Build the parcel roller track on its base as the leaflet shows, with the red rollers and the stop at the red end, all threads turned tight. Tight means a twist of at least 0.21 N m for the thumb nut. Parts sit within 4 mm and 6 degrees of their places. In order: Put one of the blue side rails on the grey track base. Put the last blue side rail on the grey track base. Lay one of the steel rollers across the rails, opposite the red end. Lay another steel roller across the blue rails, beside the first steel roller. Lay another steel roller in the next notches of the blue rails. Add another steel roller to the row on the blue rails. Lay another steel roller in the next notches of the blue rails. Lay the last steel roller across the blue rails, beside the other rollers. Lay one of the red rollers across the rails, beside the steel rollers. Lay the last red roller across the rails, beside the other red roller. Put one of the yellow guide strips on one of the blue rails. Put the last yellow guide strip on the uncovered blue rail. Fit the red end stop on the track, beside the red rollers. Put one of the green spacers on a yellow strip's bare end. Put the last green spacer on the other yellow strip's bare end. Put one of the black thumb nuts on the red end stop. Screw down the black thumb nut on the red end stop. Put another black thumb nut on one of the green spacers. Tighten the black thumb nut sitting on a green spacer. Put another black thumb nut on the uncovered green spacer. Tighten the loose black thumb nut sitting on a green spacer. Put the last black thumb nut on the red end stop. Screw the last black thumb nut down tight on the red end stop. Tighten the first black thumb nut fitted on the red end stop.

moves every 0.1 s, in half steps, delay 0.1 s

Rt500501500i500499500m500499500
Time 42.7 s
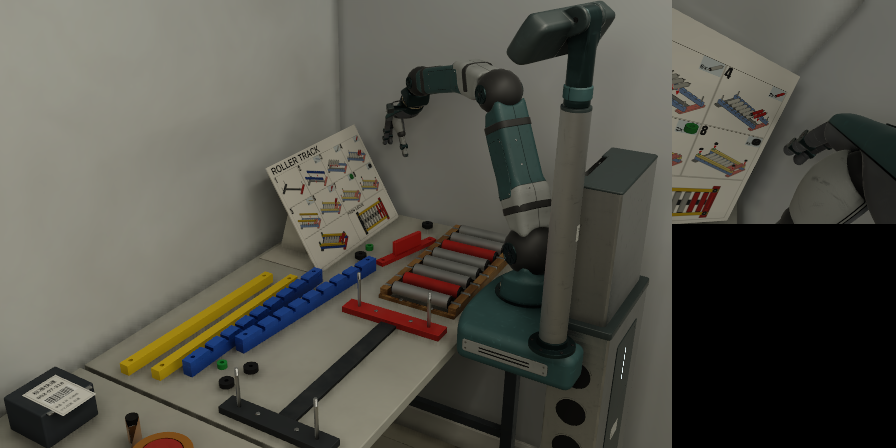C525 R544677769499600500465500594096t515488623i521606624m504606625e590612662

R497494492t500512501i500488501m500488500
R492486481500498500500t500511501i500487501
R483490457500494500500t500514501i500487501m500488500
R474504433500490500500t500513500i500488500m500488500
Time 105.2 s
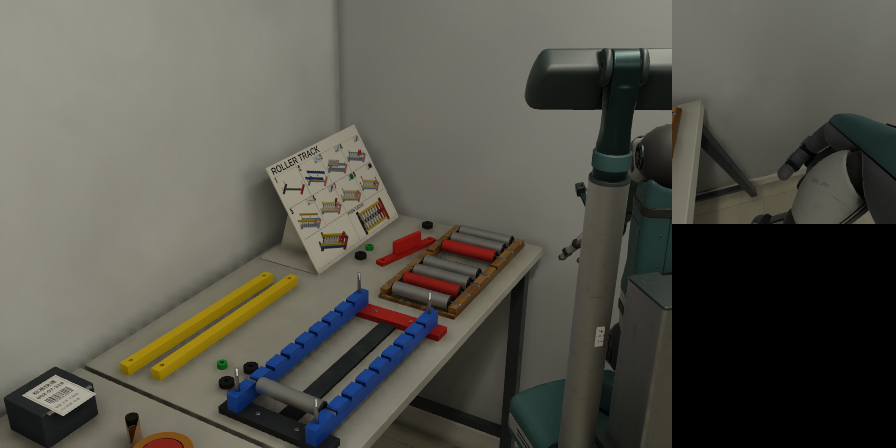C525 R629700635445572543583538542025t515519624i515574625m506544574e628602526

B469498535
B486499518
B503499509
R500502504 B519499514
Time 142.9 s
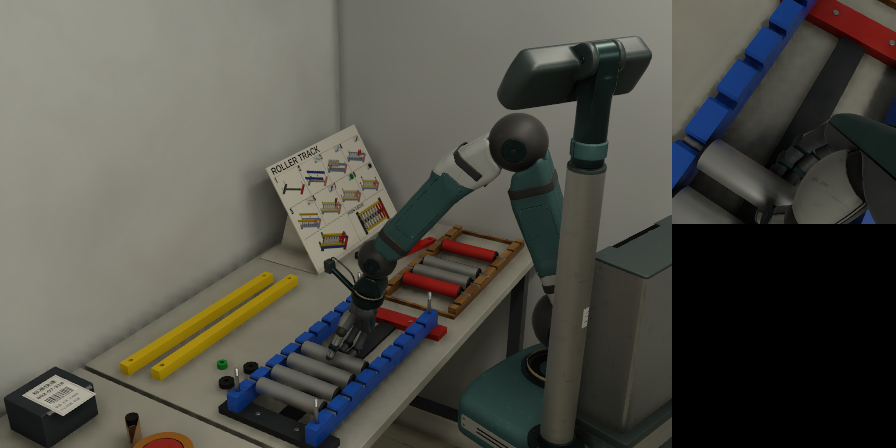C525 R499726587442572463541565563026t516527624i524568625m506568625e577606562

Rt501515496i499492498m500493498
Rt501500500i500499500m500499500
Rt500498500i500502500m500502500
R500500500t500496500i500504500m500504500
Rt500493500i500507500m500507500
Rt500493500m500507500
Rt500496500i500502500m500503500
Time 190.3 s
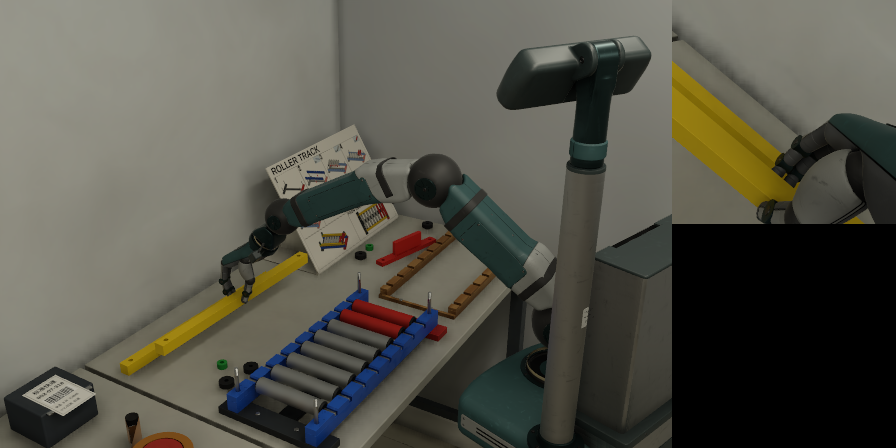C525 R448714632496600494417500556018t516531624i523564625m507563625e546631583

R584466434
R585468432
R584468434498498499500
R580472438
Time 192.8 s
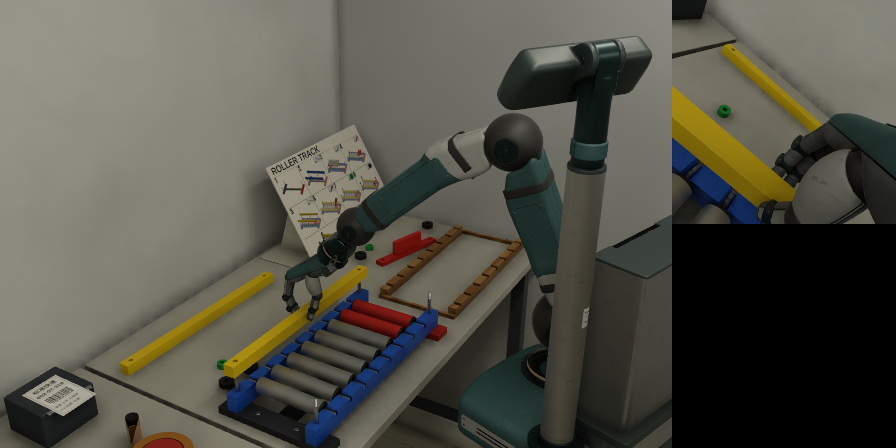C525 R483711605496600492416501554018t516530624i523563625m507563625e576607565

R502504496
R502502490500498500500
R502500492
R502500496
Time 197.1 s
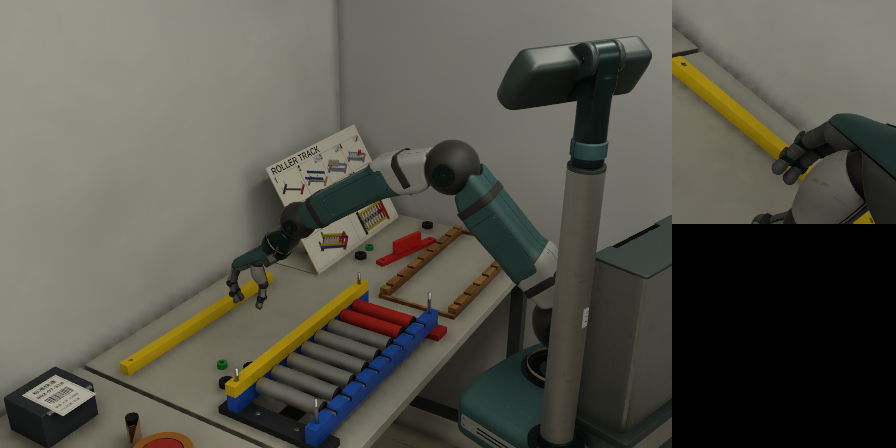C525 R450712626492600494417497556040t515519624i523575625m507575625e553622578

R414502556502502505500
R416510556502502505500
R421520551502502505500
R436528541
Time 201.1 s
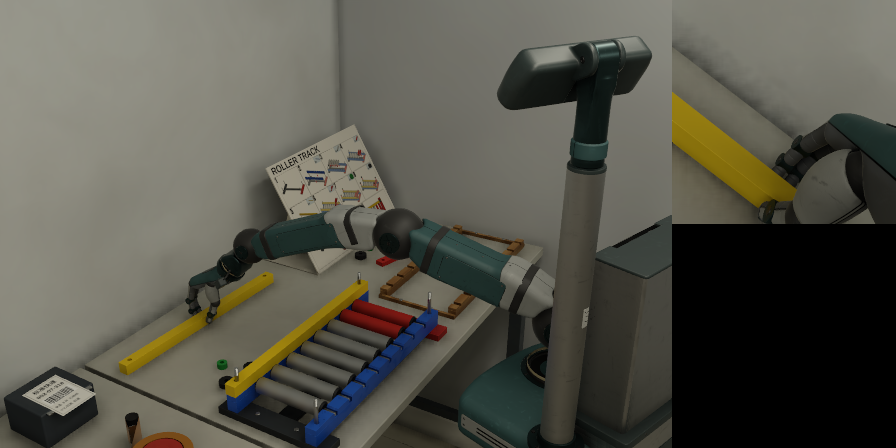C525 R424733643488599496419493558018t515531624i523564625m506564625e531660591

hold
hold
hold
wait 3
R500486500
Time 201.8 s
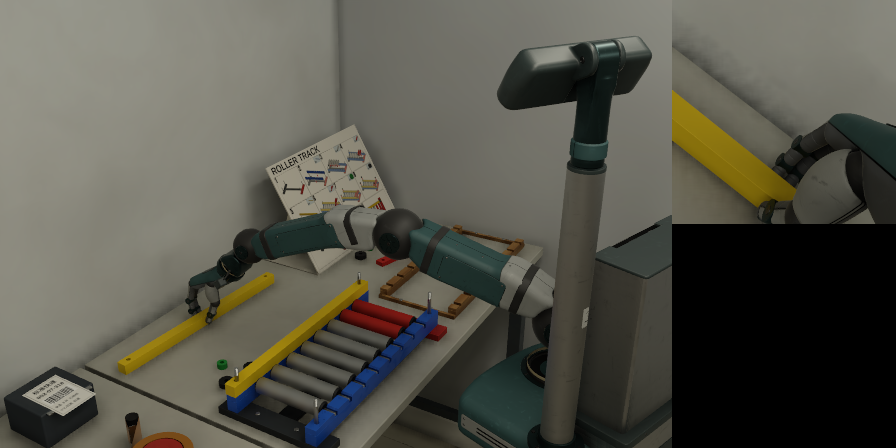C525 R424733643488599496419493558018t516531624i523564625m506564625e531660591

R500468500
R500444500
R502430501
R502422501
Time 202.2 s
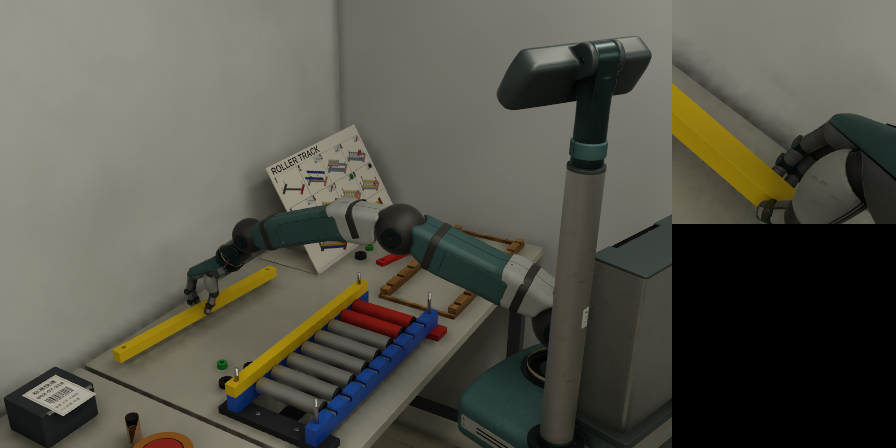C525 R424725643488599496419493558018t517531624i523564625m506564625e531658590

R503420499
R501420498
R501422498
R500434500
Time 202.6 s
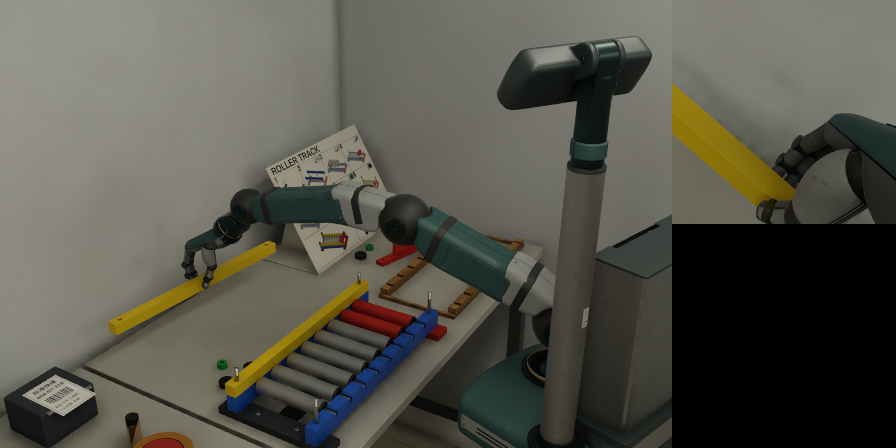C525 R424708643488599496419493558018t517531624i523564625m506563625e533652589

R502450501
R502474501
R500490500
hold
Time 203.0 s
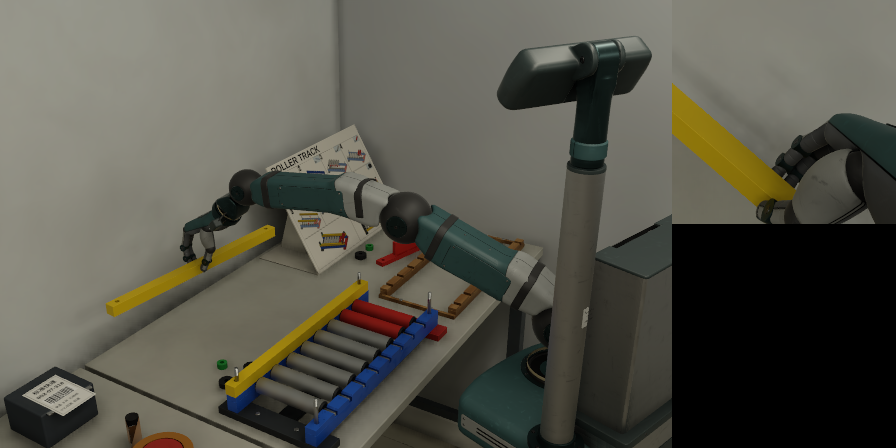C525 R424699643488599496419493558018t517531624i523564625m506563625e534651589

hold
R509488486500498500500
R518478471
R534478447500496500500
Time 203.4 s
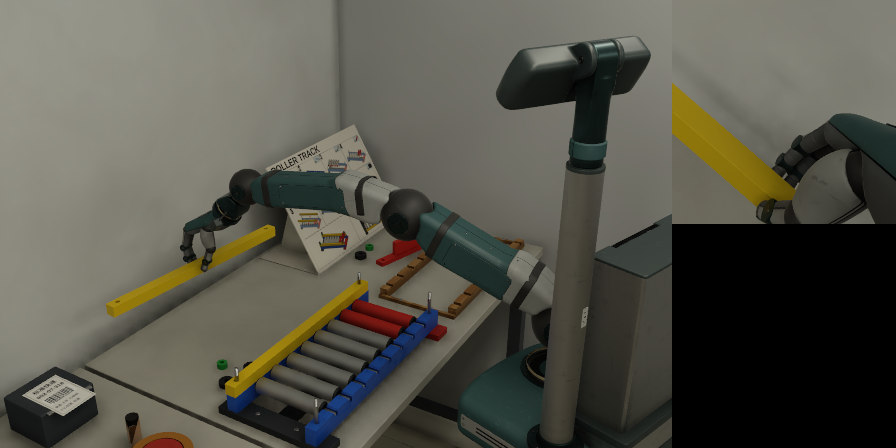C525 R425698641488599496419493558018t517531624i523564625m506563625e535649588

R547492429500492500500
R555498417500492500500
R558500410500492500500
R561504409501490498500
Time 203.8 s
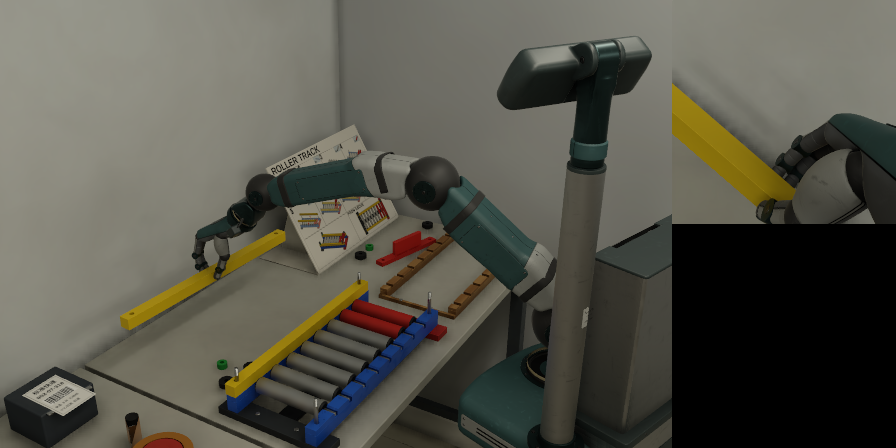C525 R435696625488599495416492553018t517531624i523564625m506563625e545630580

R559504408499490497500
R557504407499490497500
R558504406498488499500
R558504406498488499500
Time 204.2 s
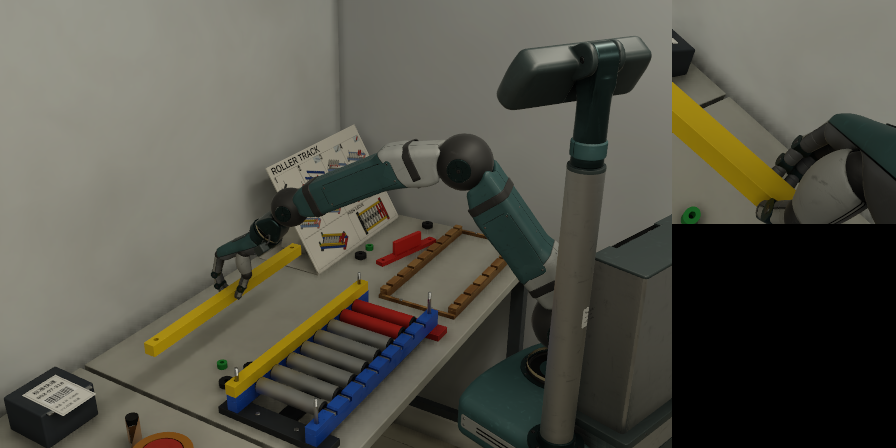C525 R448698605488599495412492546018t517531624i523564625m506563625e557617570

R557504407499488497500
R557504407499486497500
R556504405499484497500
R555504407498484499500
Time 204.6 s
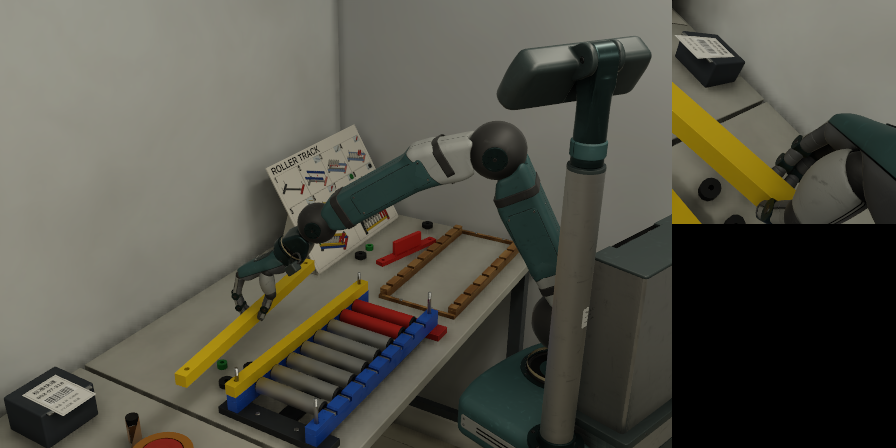C525 R461699585489599494407492537018t517531624i523564625m506563625e569609562

R553504412498486499500
R543502427498488499500
R530500446499490497500
R515500469501494498500
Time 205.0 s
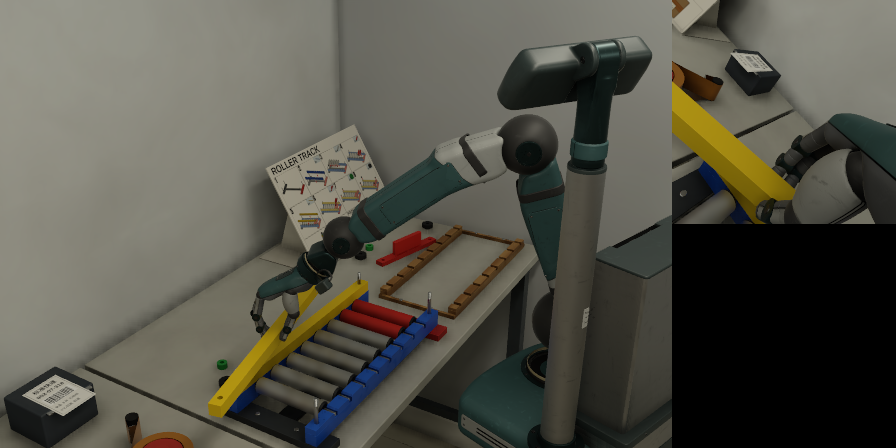C525 R471700568490599492404492528018t517531624i523564625m506563625e579605556

R503500488500498500500
hold
hold
hold
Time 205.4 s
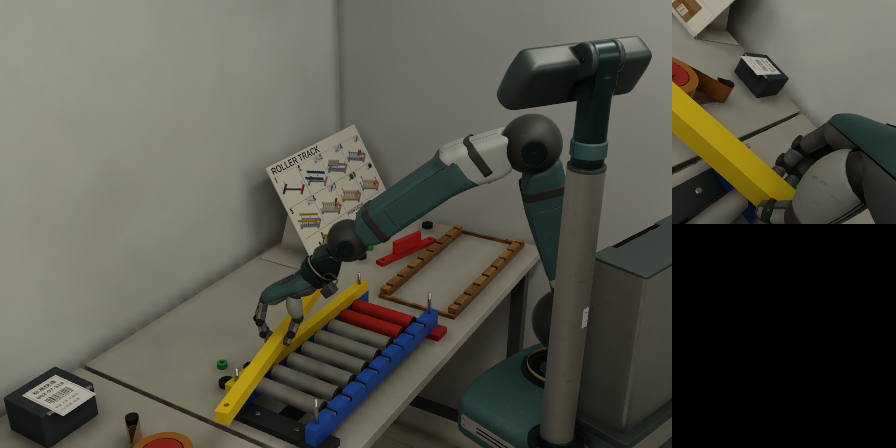C525 R472700566490599492404492526018t517531624i523564625m506563625e581605555

hold
B500500497
B498500488
B496500475
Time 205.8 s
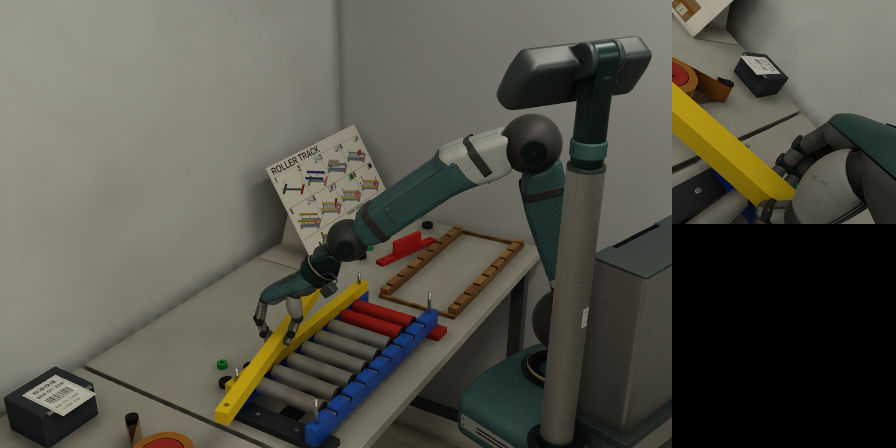C525 R472700566490599492404493527018t517531624i523564625m506563625e581605555

R502498501 B495500462
B494500450
R501498503 B492500441
B491501434
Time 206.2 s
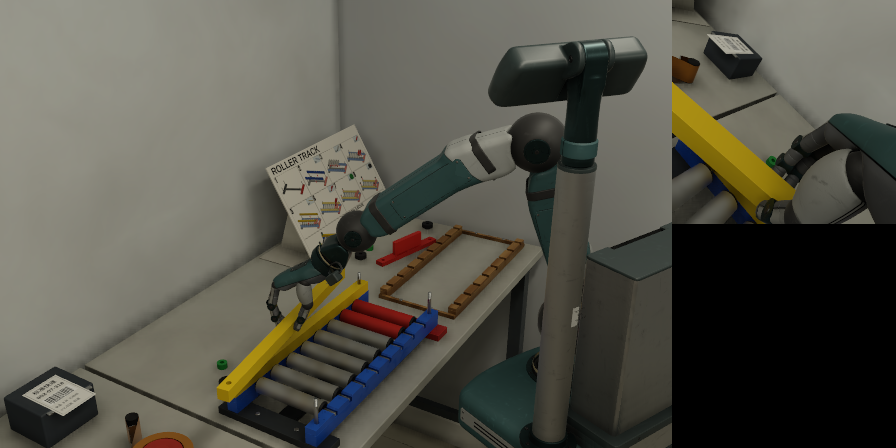C525 R478700582489599493408493538018t517531624i523564625m506563625e584605557

B490501428
B490501425
R502498501 B490501425
B490501427
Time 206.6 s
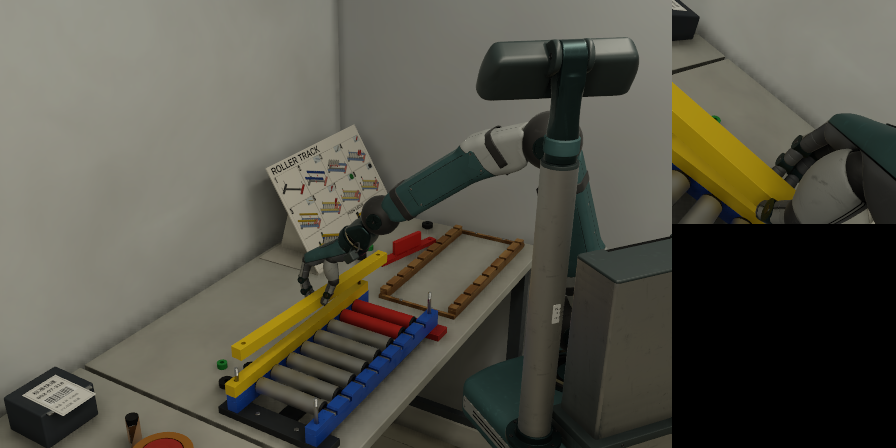C525 R493700606488599496419493558018t517531624i523564625m506563625e590605559

B490501431
B491501438
B493500447
R500498500 B494500458
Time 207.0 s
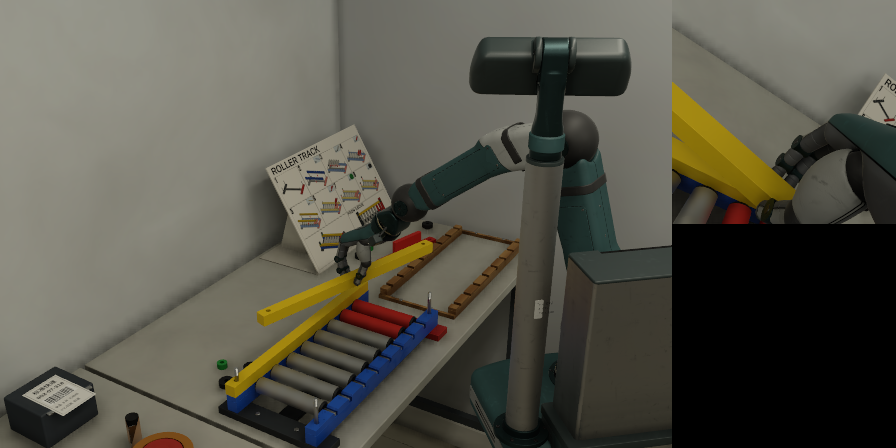C525 R511700625488599499432493573018t517531624i523564625m506563625e597605559

R498498499 B496500468
B497500481
hold
R499498497
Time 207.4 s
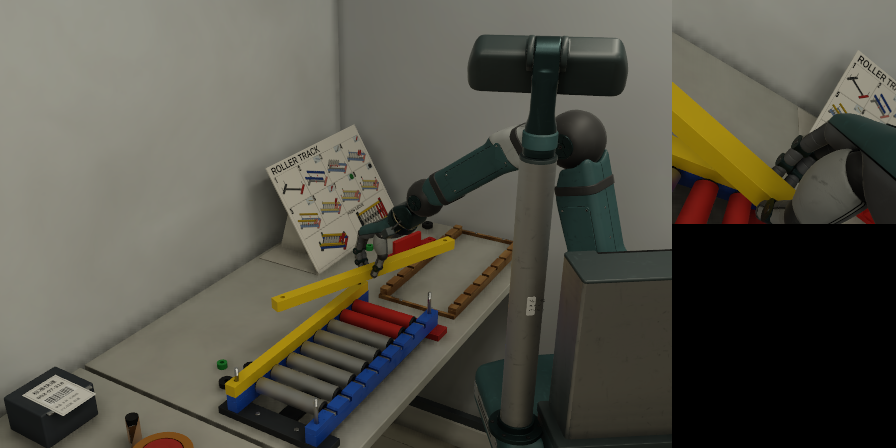C525 R519700632487599499438493578018t517531624i523564625m506563625e600605559

hold
hold
R502486486500498500500
R502478468500494500500
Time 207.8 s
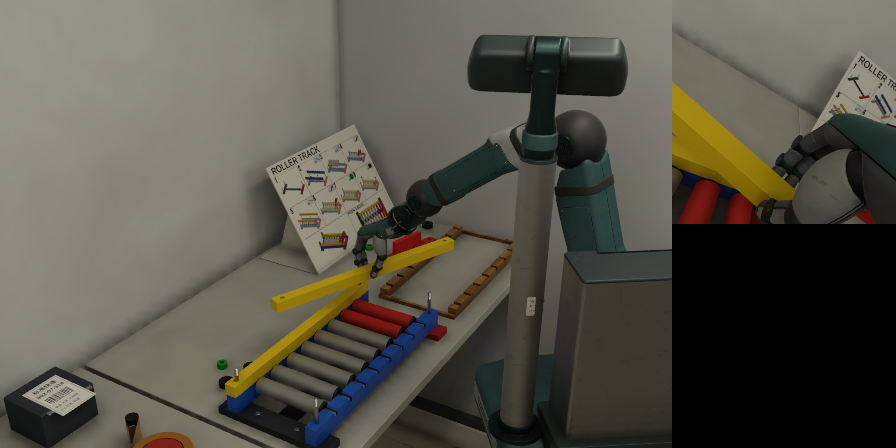C525 R518700631487599499438493578018t517531624i523564625m506563625e600605559

R502484439500490500500
R503498413499484497500
R504504398499480497500
R505506392499480497500
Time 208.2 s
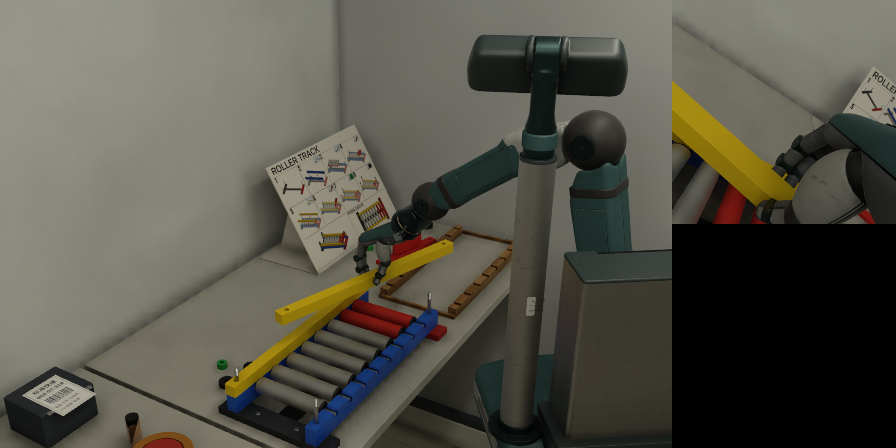C525 R519698616489599498431493572018t517531624i523564625m506563625e606603552

R504508393499478497500
R502508393499478497500
R500510398498478499500
R500512407498478499500
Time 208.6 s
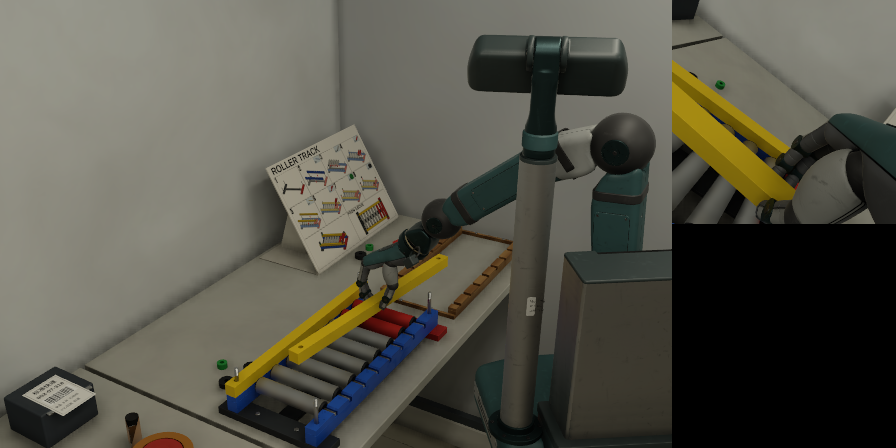C525 R520700594490599496420494559018t517531624i523564625m506563625e614602544

R500518425499482497500
R501520445499486497500
R499512469
hold
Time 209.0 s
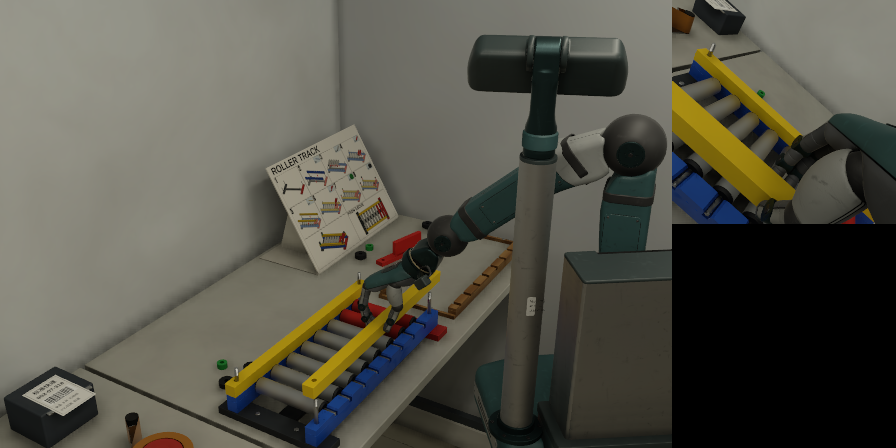C525 R521704580492600495413496549018t517531624i523564625m506563625e618602543

hold
hold
hold
hold
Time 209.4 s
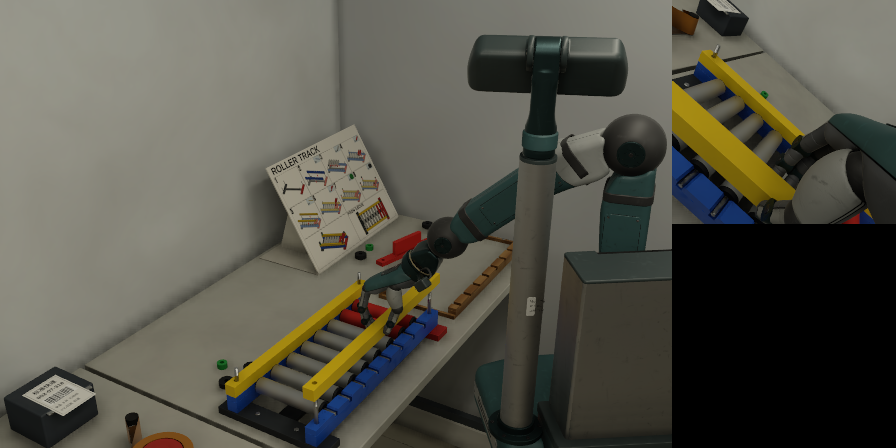C525 R520704579492600495413496549018t517531624i523564625m506563625e618602543

R498504499499500502500
R498510499
R500510500
R500510500
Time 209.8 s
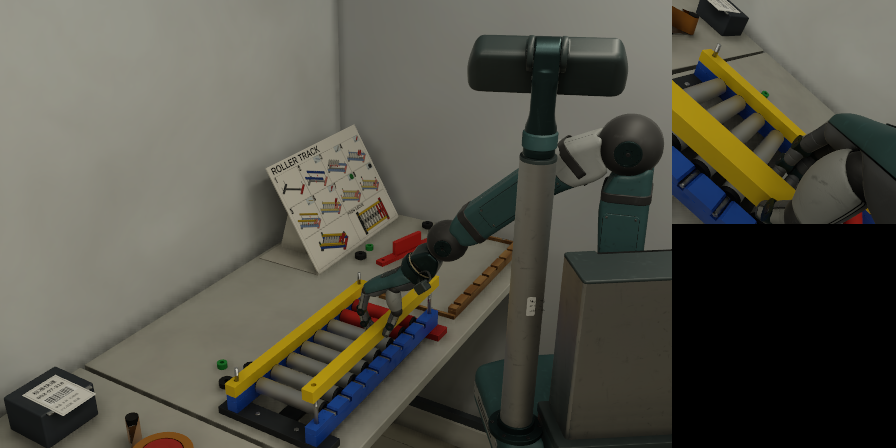C525 R520705579492599495413495549018t517531624i523564625m506563625e617602543

R502510501
R500510500
R500506500
hold
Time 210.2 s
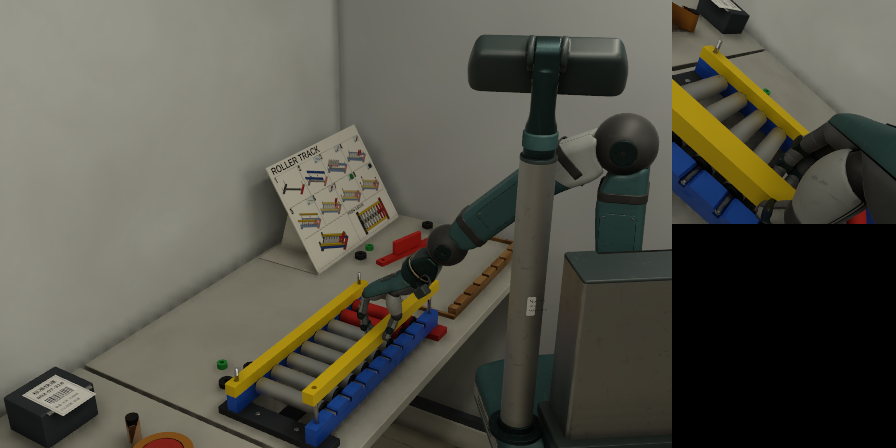C525 R520707579491599495413495549018t517531624i523564625m506563625e615602544

hold
R501498498
hold
R500502500502498501500
R500506500
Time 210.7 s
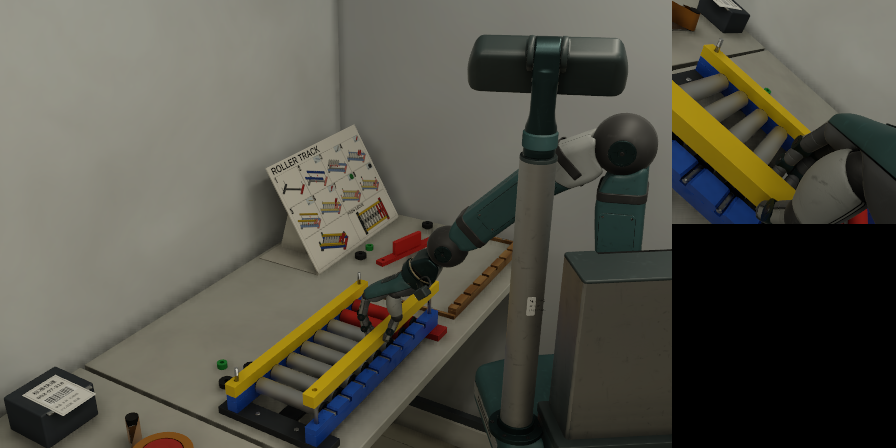C525 R520708579491599495413495549018t517531624i523564625m506563625e615602544

hold
hold
R502498501
hold
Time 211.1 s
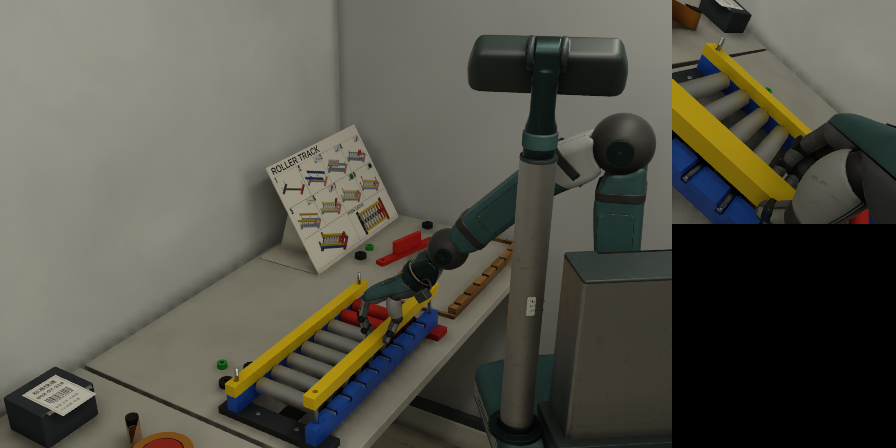C525 R520709579491600495413495549018t517531624i523564625m506563625e614602544

hold
hold
R498504504500502500500
R497512507
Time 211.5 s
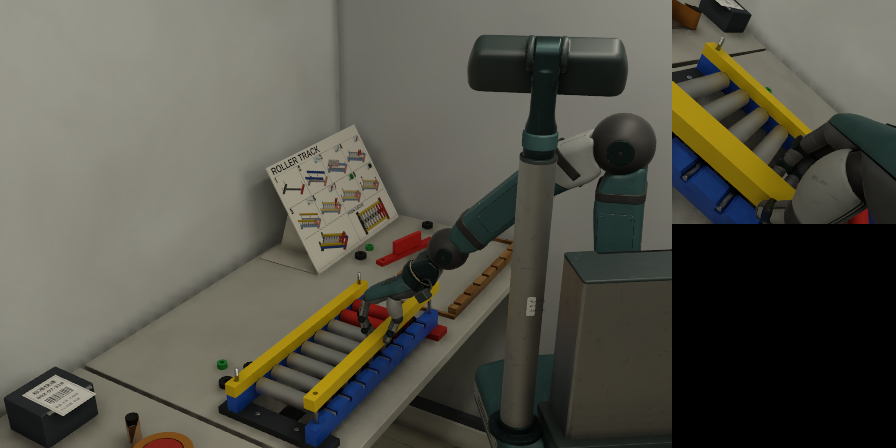C525 R520709580491600496413494549018t517531624i523564625m506563625e614602544

R497510505
R499506502
R502504496
R502504492
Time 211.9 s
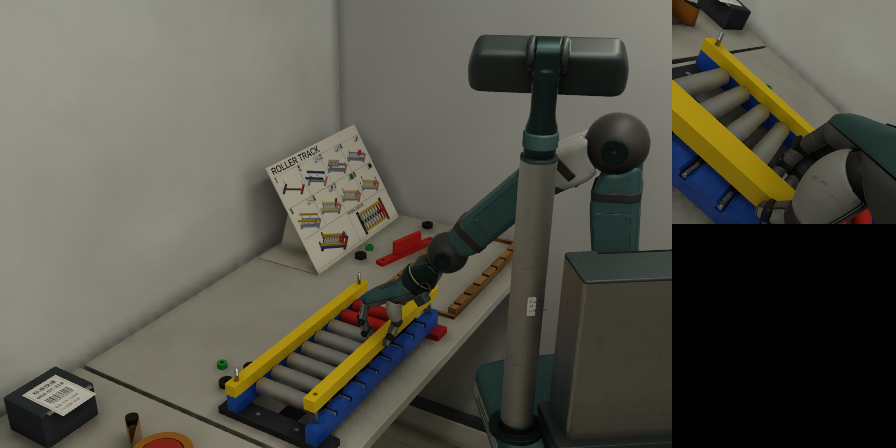C525 R520711580491599495413494549018t517531624i523564625m506563625e612602545

R502504492500500500500
R502500496500500500500
R499500502
R497500507
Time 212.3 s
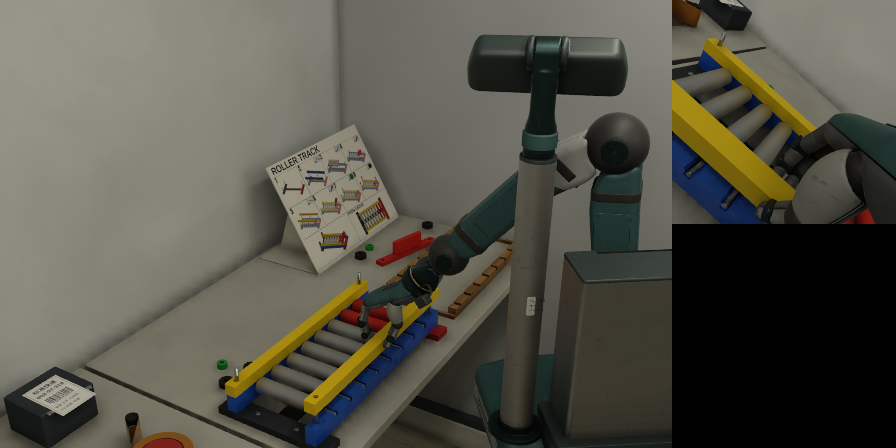C525 R520712579491599495413494549018t517531624i523564625m506563625e612602545

R497500505
R501502503
R502502501
R501504498
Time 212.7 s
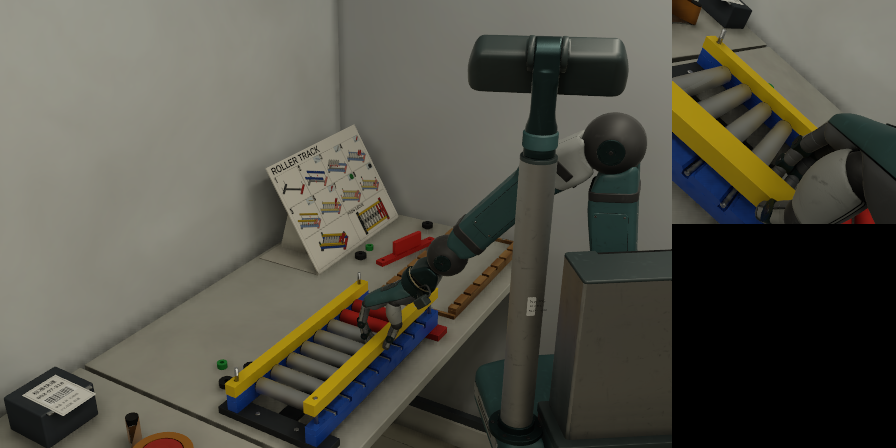C525 R520712580491600495413495549018t517531625i523564625m506563625e611602546

hold
hold
hold
R502516501
R502532501
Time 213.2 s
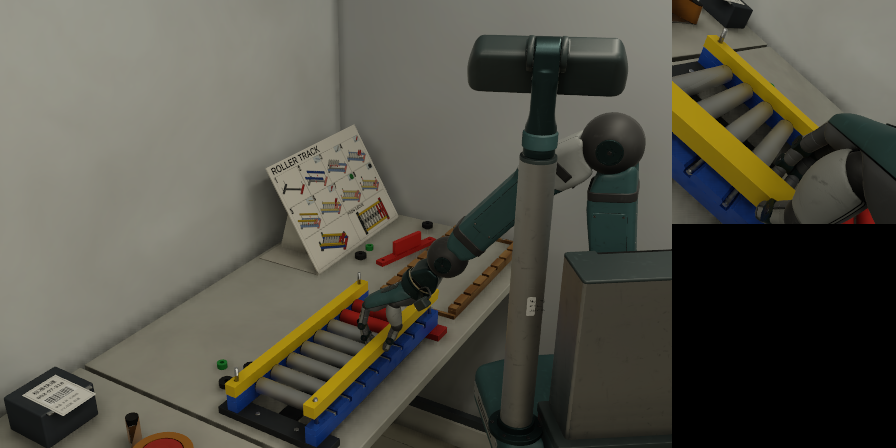C525 R520713580491599495413495549018t517531625i523564625m506563625e611602546

R500534500499500497500
R500524500
R500512500
hold
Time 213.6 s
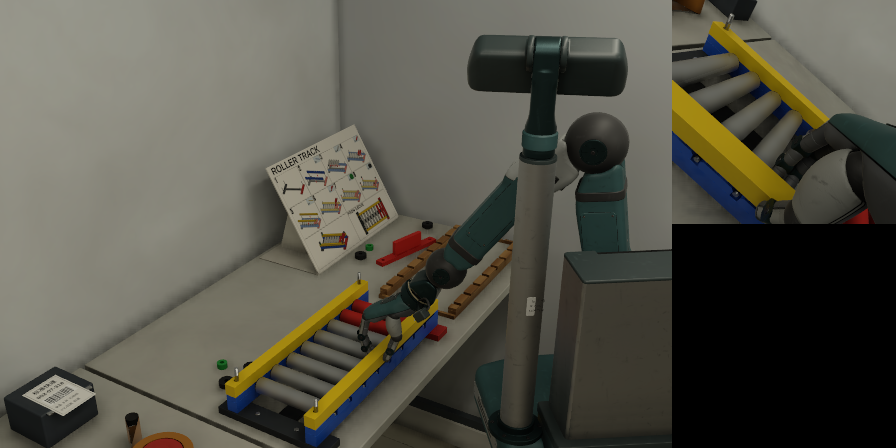C525 R520720580492600495413496549018t517531625i523564625m506563625e605603548

hold
Rt501516495i499493498m500493497
Rt500501500i500499500m500499500
Rt500498500i500502500m500502500
Rt500496500i500504500m500504500
Rt499489500i500511500m500511500
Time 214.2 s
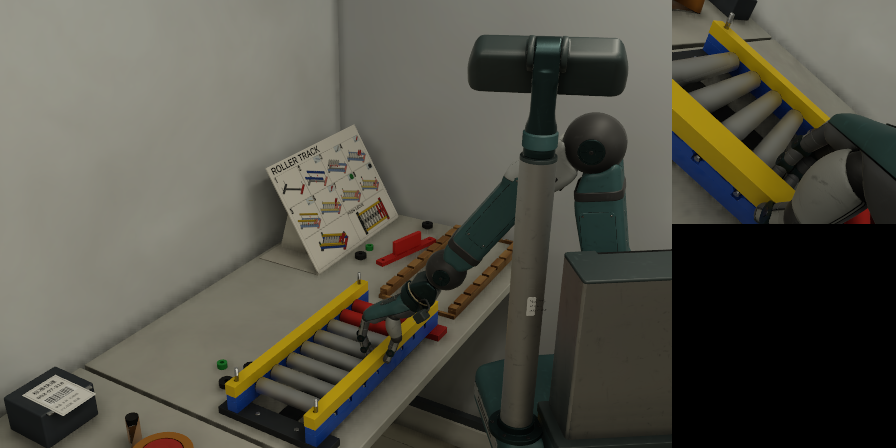C525 R520720580492600495413496549022t517528625i523566625m506564625e605603548

Rt499488499i500511500m500512500
Rt499493499i500506500m500507500
Rt499498500i501500500
Rt499501500
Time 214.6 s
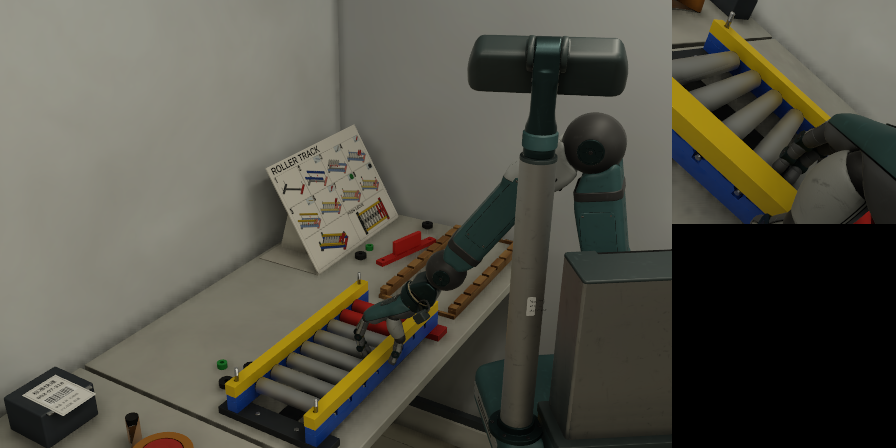C525 R520720580492600495413496549042t516518624i524575625m506575625e604603548

hold
R502488501
R503466504
R505454527502504501500
R510456562504512500500
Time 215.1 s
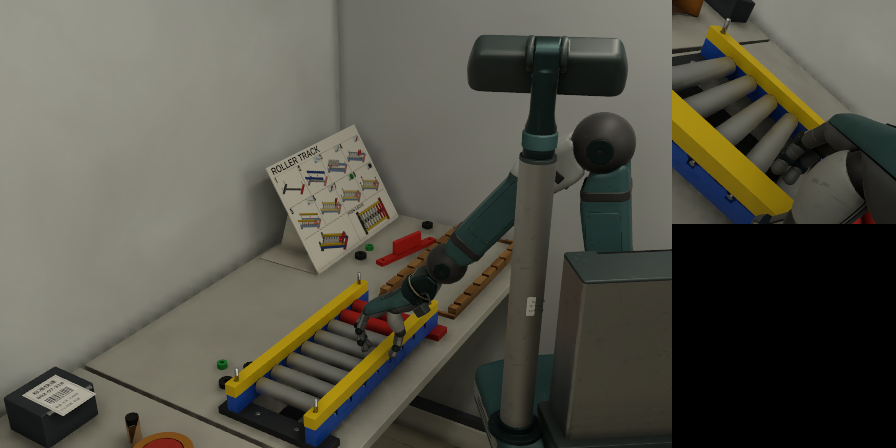C525 R521715581492600495413495550041t515519624i524574625m506575625e608602547

R515468589504516495500
R519482604507518494500
R521494610507516494500
R521498614507516494500
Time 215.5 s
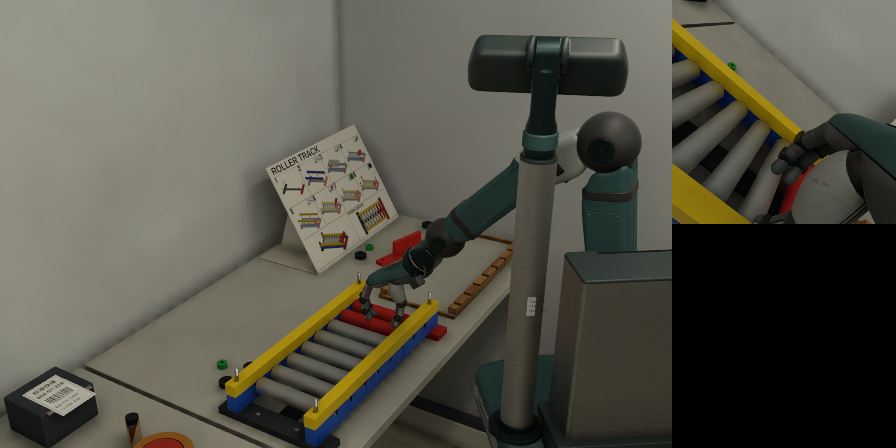C525 R524709600494600500420495559041t515519624i524574625m506575625e610602547

R523502615507516494500
R526504614509514495500
R525502616509512495500
R523502615507512494500
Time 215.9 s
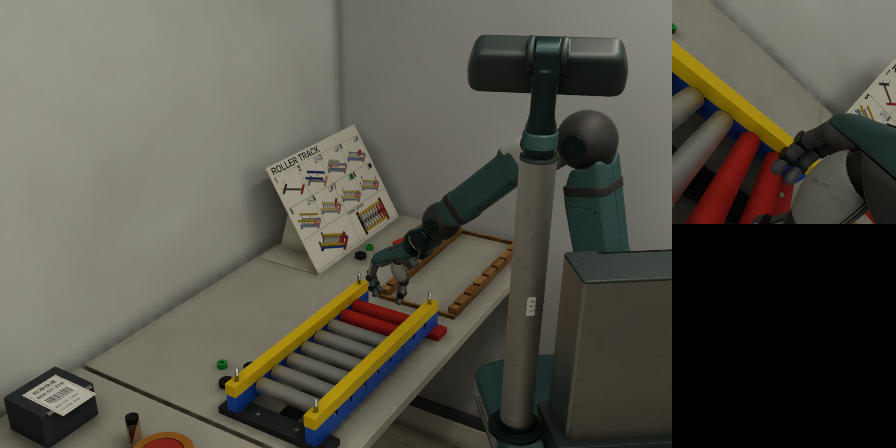C525 R528710624498600505426495567041t515519624i524574625m506575625e603604555

R523504615507510494500
R524504613507510494500
R524504613505508494500
R524504613506506492500
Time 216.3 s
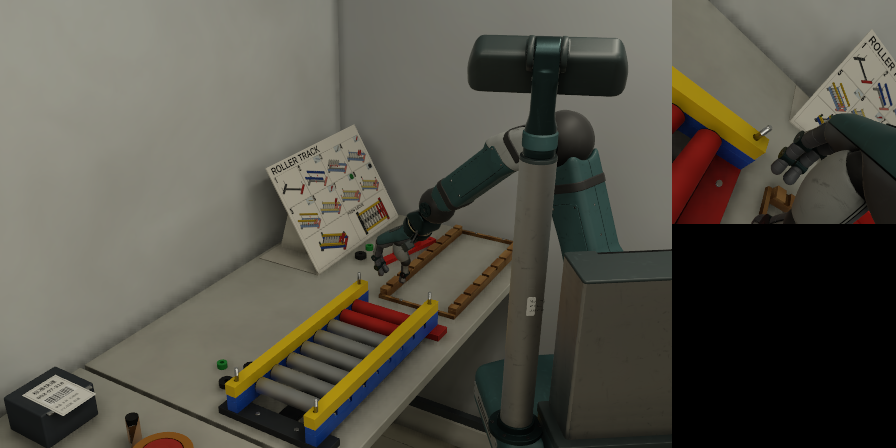C525 R533710648503600509432496573041t515519624i524574625m506575625e598607566

R524504613505506494500
R524504613505506494500
R524504613507504494500
R522502612508502493500
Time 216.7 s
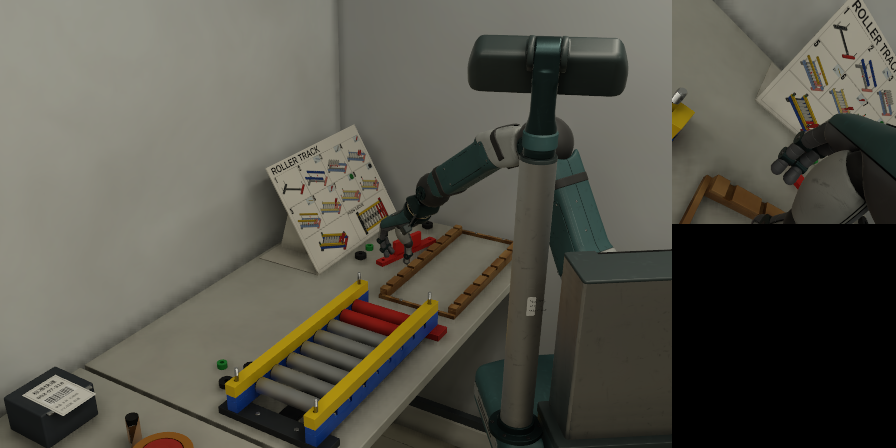C525 R538711672509599512434497575041t515519624i524574625m506575625e593613579

R523502610505502494500
R523504610505502494500
R521506610505500494500
R520506607505500494500
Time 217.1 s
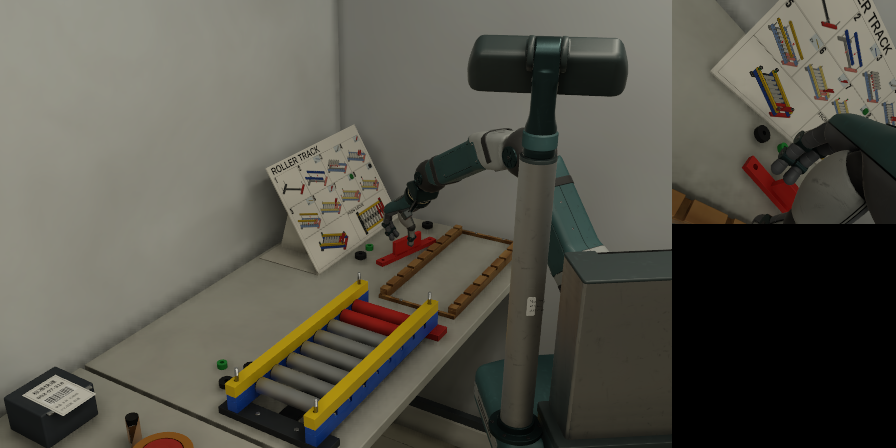C525 R542711696515598515435498576041t515519624i524574625m506575625e591622594

R520508602503500493500
R519512600503500493500
R515520585504500495500
R512526559504498497500
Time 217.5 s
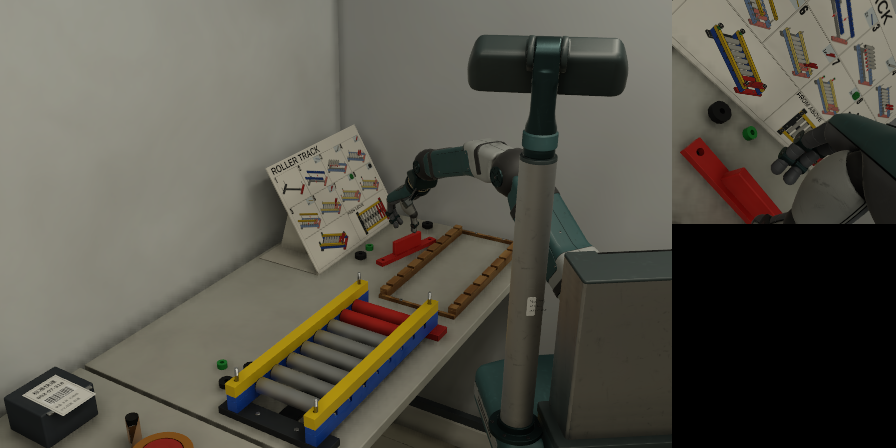C525 R547713718520597516435500576040t515519624i524574625m506575625e589638608

R508520535504498497500
R504510515
hold
hold
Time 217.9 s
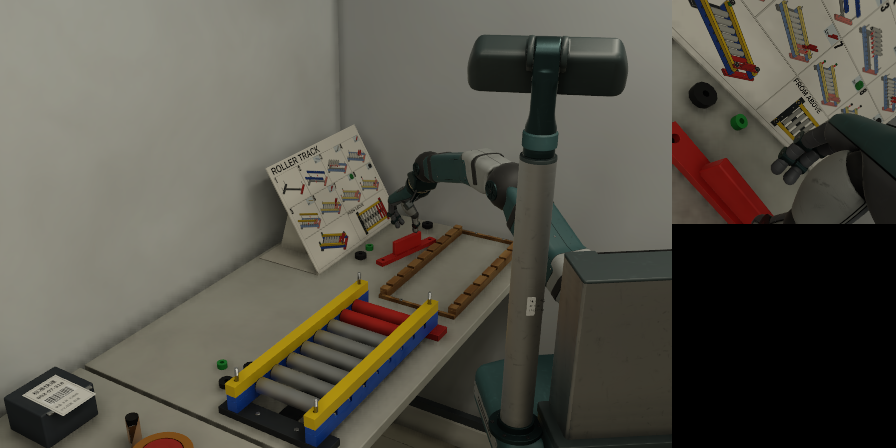C525 R548717725521596518435500576040t515519624i524574625m506575625e589647615

R500514500t500504500i500495500m500496500
R502530501
R502538501502502501500t500504500i500495500m500496500
R500536500t500504500m500496500
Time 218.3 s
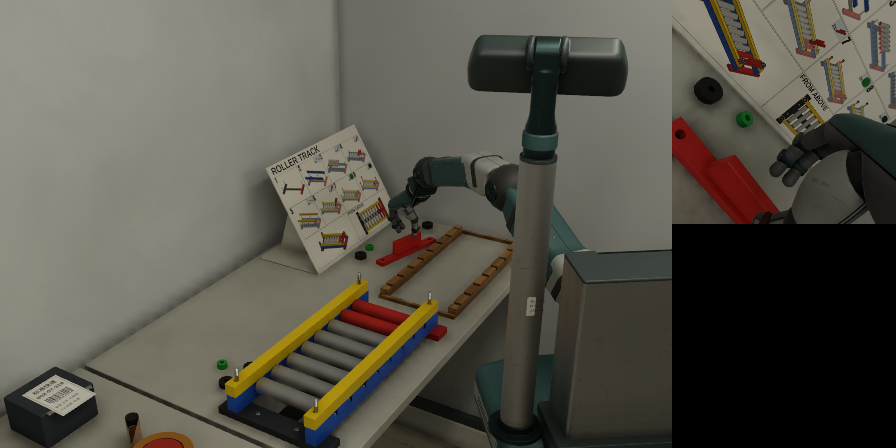C525 R548721725521596518435500576034t515522624i524570625m506572625e589648615

R500534500t500505499i499497499m500498499
R500528500500500500500t500502500i499500500m500498500
R500514500t500505499i499497499m500498499
Rt500498501i500501501m500501501
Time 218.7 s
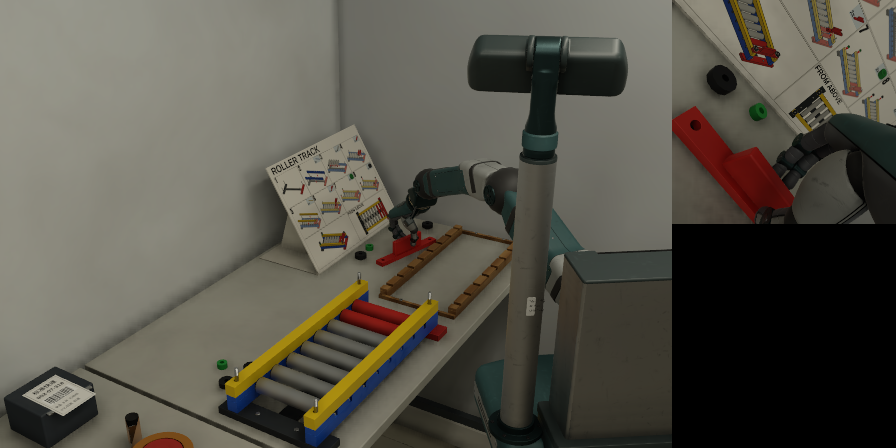C525 R548728725521596518435499576027t516526624i523568625m506569625e588650616

Rt500504500i500498500m500499500
R500500500t500498501i501502501m500500501
Rt500504500i500495500m500496500
Rt500504500m500496500
Rt500505500i500494500m500495500
